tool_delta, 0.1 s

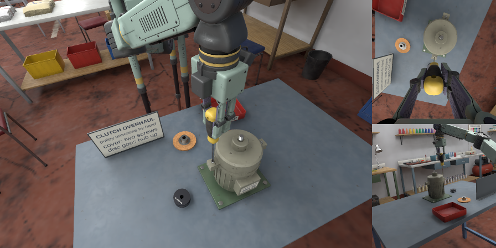R 40 300 275, -1 100 0, 60 1 -80, 31. Base. Camera 628, -6 74 67, 100 8 0

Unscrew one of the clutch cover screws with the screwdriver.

R500502503499500441491
